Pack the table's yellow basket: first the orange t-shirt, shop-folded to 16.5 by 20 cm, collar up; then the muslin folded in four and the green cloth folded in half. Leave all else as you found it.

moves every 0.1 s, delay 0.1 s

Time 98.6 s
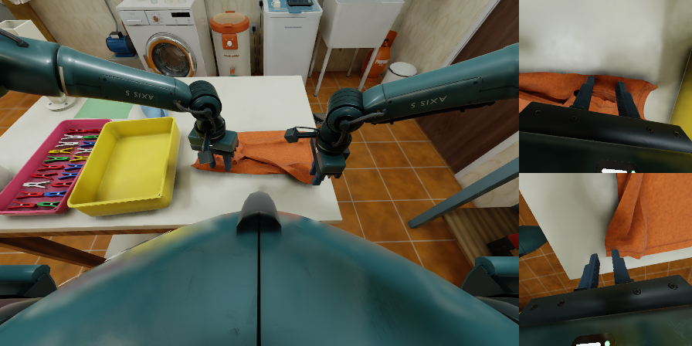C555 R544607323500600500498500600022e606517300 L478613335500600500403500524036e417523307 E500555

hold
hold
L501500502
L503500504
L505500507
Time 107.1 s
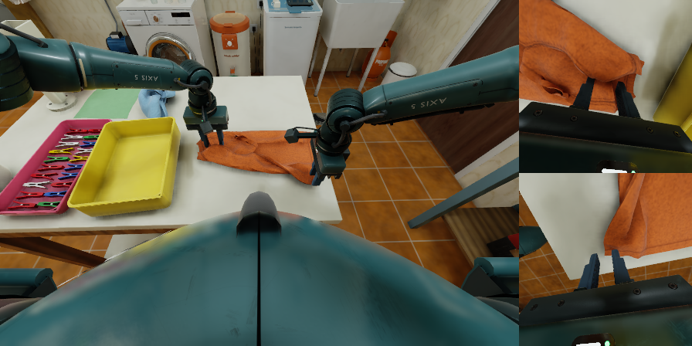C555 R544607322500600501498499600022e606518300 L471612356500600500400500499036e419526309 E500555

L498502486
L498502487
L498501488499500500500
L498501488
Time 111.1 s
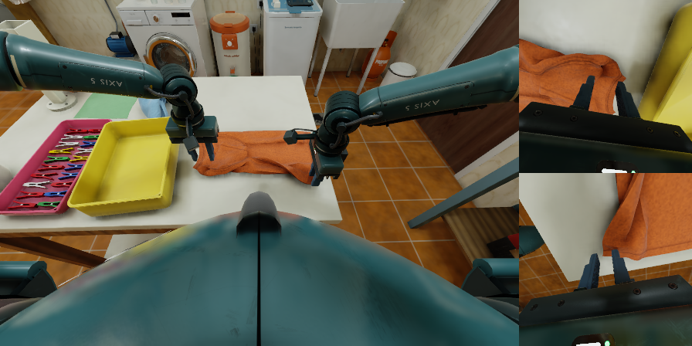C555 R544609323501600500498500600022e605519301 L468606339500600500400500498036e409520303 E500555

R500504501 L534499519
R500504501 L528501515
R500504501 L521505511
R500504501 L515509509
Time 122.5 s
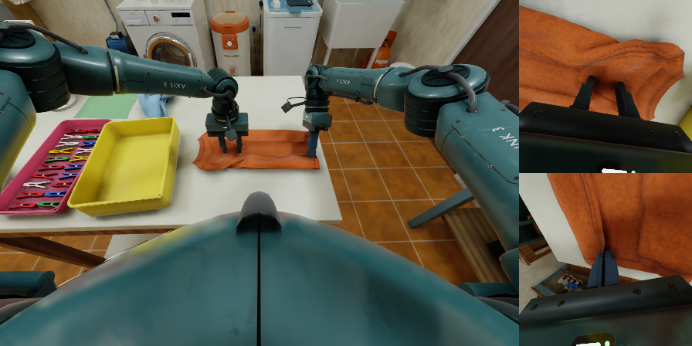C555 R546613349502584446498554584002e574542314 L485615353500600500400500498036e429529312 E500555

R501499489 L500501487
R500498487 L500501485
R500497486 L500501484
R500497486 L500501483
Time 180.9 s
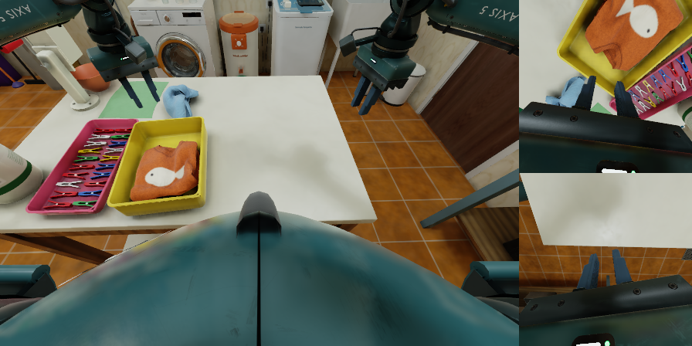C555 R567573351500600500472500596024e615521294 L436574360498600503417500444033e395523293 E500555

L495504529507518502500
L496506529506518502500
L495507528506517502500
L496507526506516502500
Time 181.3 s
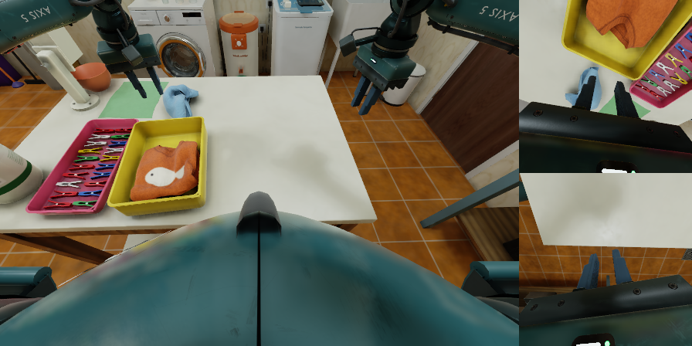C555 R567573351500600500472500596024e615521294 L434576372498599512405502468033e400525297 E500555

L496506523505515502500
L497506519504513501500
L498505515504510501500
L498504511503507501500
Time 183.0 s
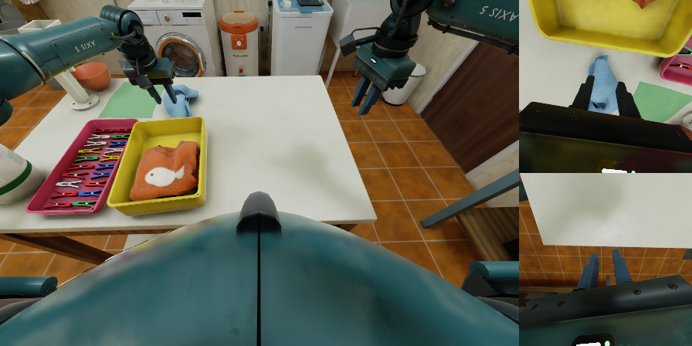C555 R567573351500600500472500596024e615521294 L433593385499598519400500496038e409534304 E500555

L502525504500501500500
L501521503
L501519503
L500516502
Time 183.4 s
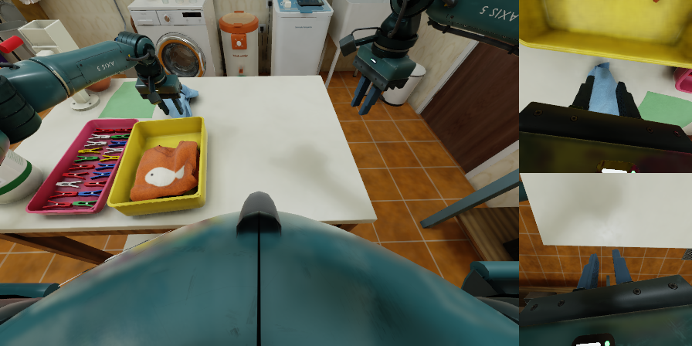C555 R567573351500600500472500596024e615521294 L434606387500598519400500498038e412540306 E500555

L500513501
L500509501
L500505501
hold
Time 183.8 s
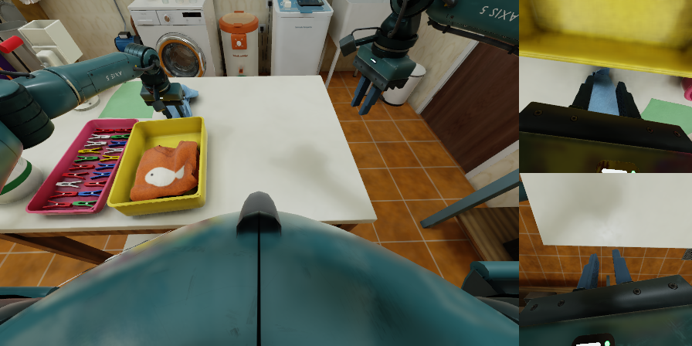C555 R567573351500600500472500596024e615521294 L434612388500598519400500498038e414543306 E500555

hold
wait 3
L500499500
hold
hold
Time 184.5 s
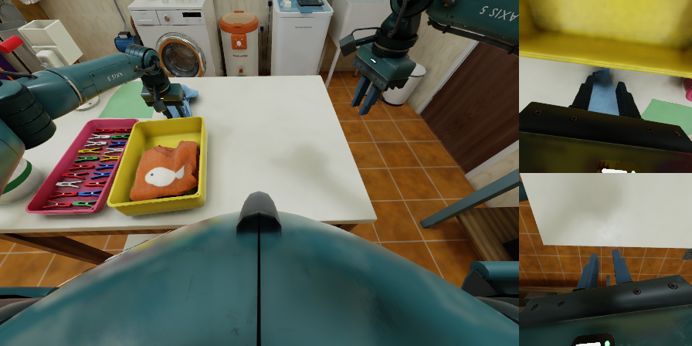C555 R567573351500600500472500596024e615521294 L434612388500598519400500498038e414543306 E500555

hold
L500503500
L500505500
L500507500
L499507500500500501500
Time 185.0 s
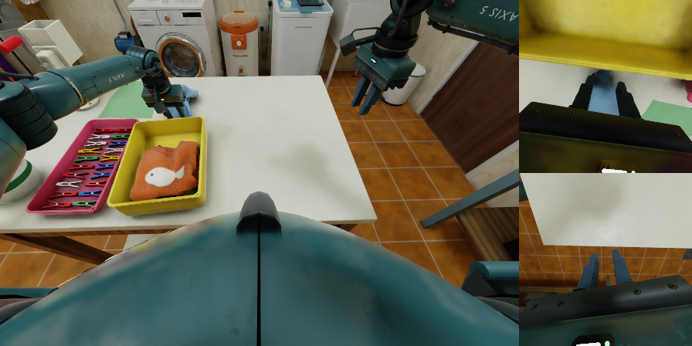C555 R567573351500600500472500596024e615521294 L434613388500598519400500498038e414543306 E500555

L500507500
L500506500
hold
L500501500
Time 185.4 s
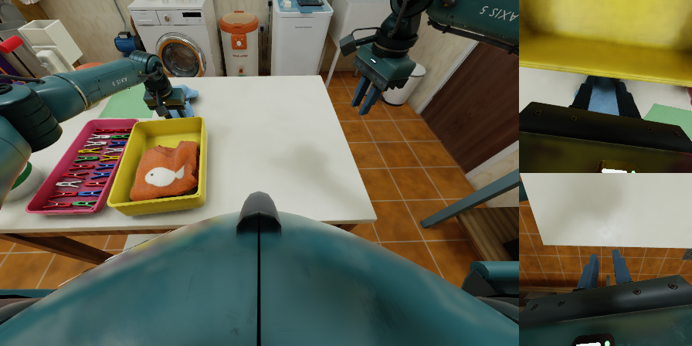C555 R567573351500600500472500596024e615521294 L434616388499598519400500498038e415545307 E500555

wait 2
L500500500500500500490
L500500500500500500490
L500500500500500500490
L500500500500500500490
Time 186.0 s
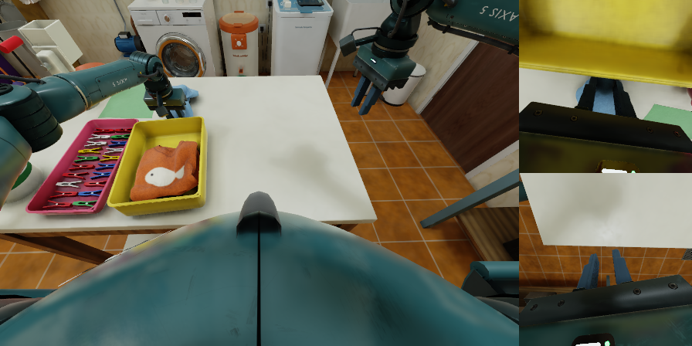C555 R567573351500600500472500596024e615521294 L434616388499598519400500498027e415545307 E500555

L500500500500500500490
L500500500500500500491
L500500500500500500491
hold
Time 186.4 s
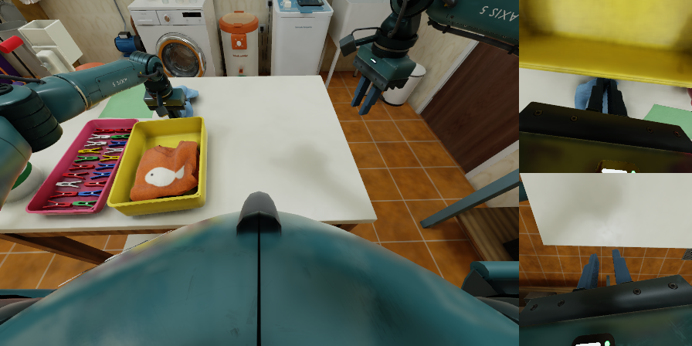C555 R567573351500600500472500596024e615521294 L434616388499598519400500498006e415545307 E500555

L500500500500500500495
hold
hold
hold
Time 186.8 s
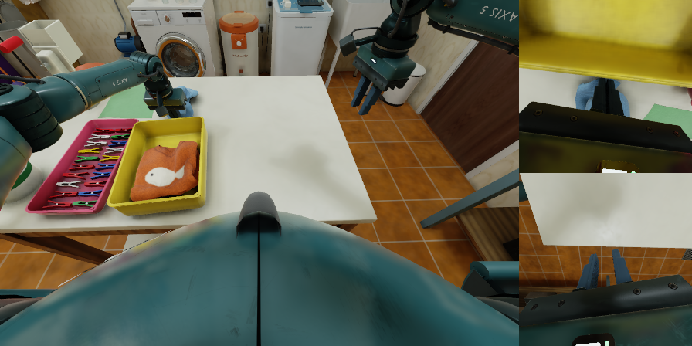C555 R567573351500600500472500596024e615521294 L434616388499598519400500498002e415545307 E500555

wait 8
L500499500
L500497500
L500493501501500500500
L500489501
L501485501501500500500
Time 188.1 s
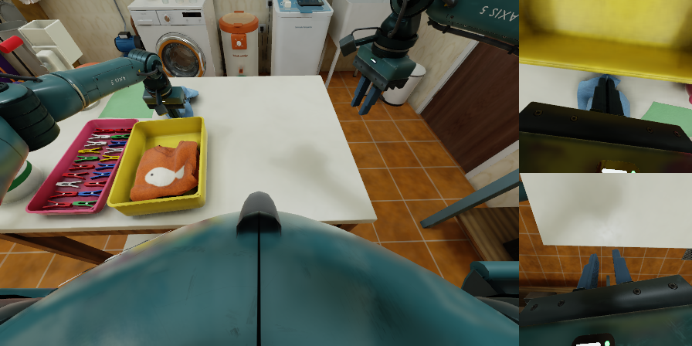C555 R567573351500600500472500596024e615521294 L434614388499598520400500498002e415544306 E500555

L501481500501499500500
L502477500502499499500
L502475500
L504473501502500500500
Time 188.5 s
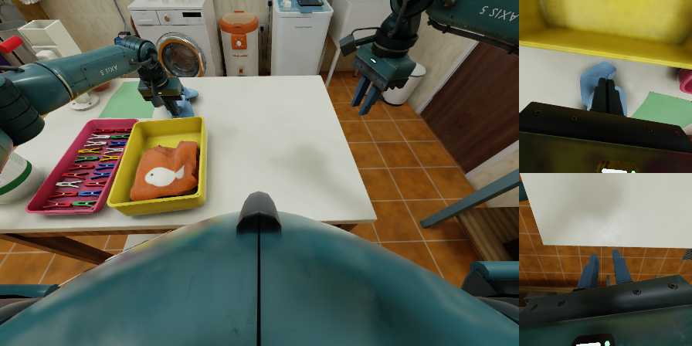C555 R567573351500600500472500596024e615521294 L435605389500598522400500497002e412540306 E500555

L506471500502501500500
L511467500503500500500e495481498
L516464500504500500500
L524459500505500500500
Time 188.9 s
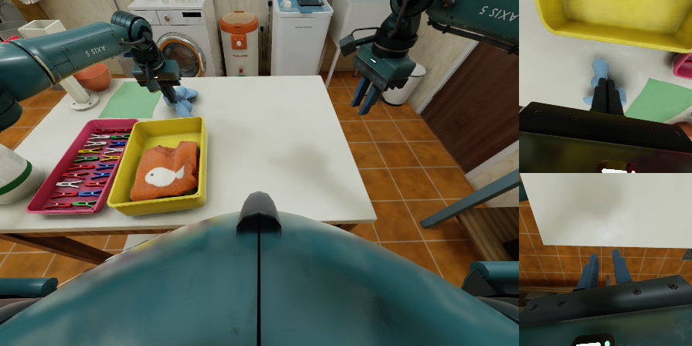C555 R567573351500600500472500596024e615522294 L438592389500597526400500497002e410534305 E500555

L528457500504500500500
L529457500504500500500
L528461500504500500500
L522470499
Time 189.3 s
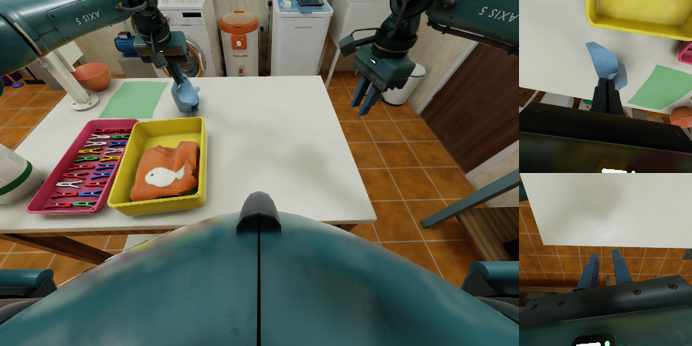C555 R567573351500600500472500596024e615522294 L449575389500595532400500498002e411526305 E500555

L515480500501500500500
L507490500
L502497500
hold
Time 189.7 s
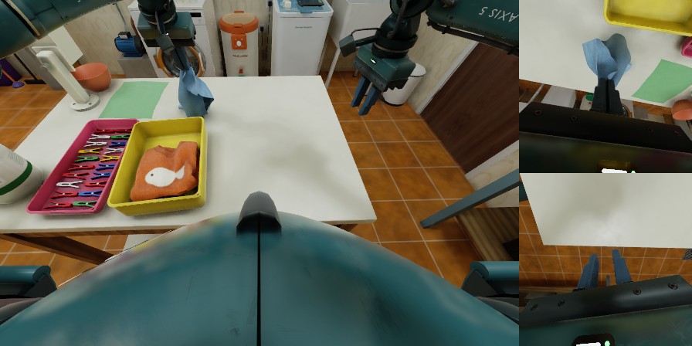C555 R567573351500600500472500596024e615522294 L455567389499594534400500498002e415522306 E500555

hold
hold
hold
L500501500501500500500
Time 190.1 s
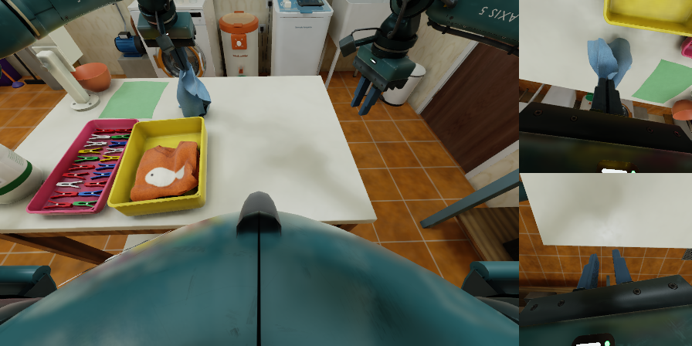C555 R567573351500600500472500596024e615522294 L455567389499594534400500498002e415522306 E500555

hold
hold
hold
hold
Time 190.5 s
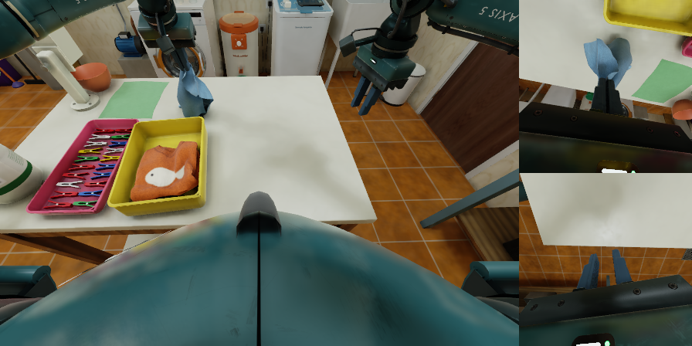C555 R567573351500600500472500596024e615522294 L455568389499594535400500498002e414522306 E500555

hold
hold
hold
hold
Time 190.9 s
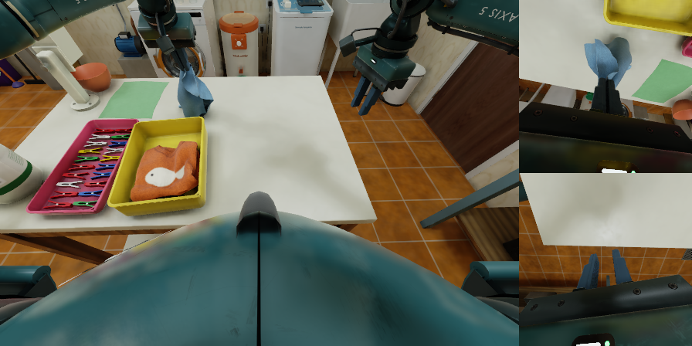C555 R567573351500600500472500596024e615522294 L455568389499594535400500498002e414522306 E500555

hold
hold
hold
hold
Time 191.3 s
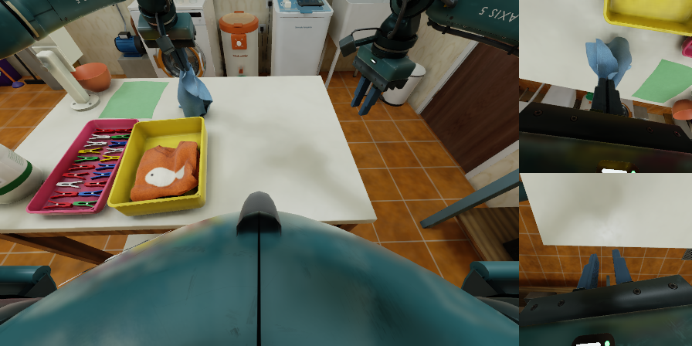C555 R567573351500600500472500596024e615522294 L455568389499594535400500498002e414522306 E500555

hold
hold
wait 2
L503497501
L506492501
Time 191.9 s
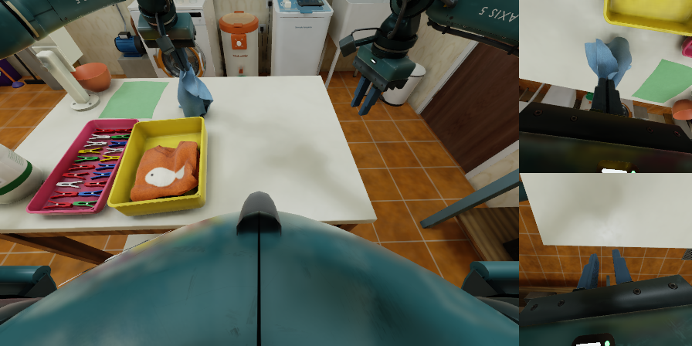C555 R567573351500600500472500596024e615522294 L455568389499594535400500498002e414522306 E500555

L511485502501500500500
L515480502502500500500
L520475502502500500500
L524471502502500501500
